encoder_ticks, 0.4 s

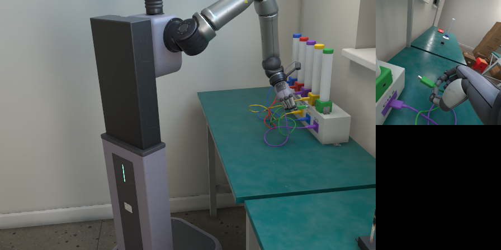R joints 133 27 -13 118 94 53 28, 326 -426 127, 25 -38 -89, -84 -55 0, 0, tips 14 30 91, 16 44 92, 6 37 55, -8 36 49. Torso joints 818. Base. Camera -905 -1135 653, 64 67 -38, 70 -71 -5
3562,2359,1903,3392,3120,2654,2366,0,14,30,91,16,44,92,6,37,55,-8,36,49,818,0,0,2048

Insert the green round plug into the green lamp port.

3516,2344,1908,3347,3004,2601,2327,0,16,34,89,16,41,90,6,37,56,-8,35,49,818,0,0,2048
